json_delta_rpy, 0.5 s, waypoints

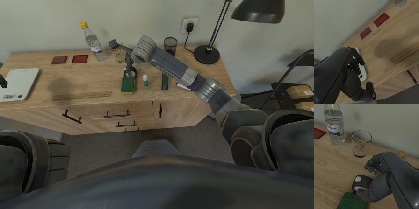R 549 121 82, -1 44 -90, 100 3 0, 54, tips 15 13 124, 21 82 125, 4 83 125, -12 82 122, -27 83 109. L 370 593 146, 0 0 -100, -100 0 0, 28, tips 16 -17 107, 16 -77 107, 6 -44 74, -9 -40 66, -21 -39 59. Camera 94 -2 534, 43 -3 -90, -8 -100 0

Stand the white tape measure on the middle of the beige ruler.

{"right": {"position": {"x": 0.6, "y": -2.2, "z": -30.6}, "rotation": {"roll": 0.0, "pitch": 0.0, "yaw": 0.7}, "grip": 0.54, "thumb": {"thumb_x": 0.0, "thumb_y": 0.3, "thumb_z": -0.3}, "index": {"index_x": 0.0, "index_y": -2.4, "index_z": -0.4}, "middle": {"middle_x": 0.0, "middle_y": -2.0, "middle_z": -0.4}, "ring": {"ring_x": 0.0, "ring_y": -1.0, "ring_z": 0.0}, "little": {"little_x": -0.1, "little_y": -0.5, "little_z": -0.1}}, "left": {"position": {"x": 0.0, "y": -0.1, "z": 0.1}, "grip": 0.30, "thumb": {"thumb_x": -0.8, "thumb_y": 0.6, "thumb_z": -0.4}, "index": {"index_x": -0.4, "index_y": -0.5, "index_z": 0.0}, "middle": {"middle_x": 0.0, "middle_y": 0.0, "middle_z": -0.1}, "ring": {"ring_x": 0.0, "ring_y": 0.0, "ring_z": 0.2}, "little": {"little_x": 0.3, "little_y": 0.0, "little_z": -0.5}}}
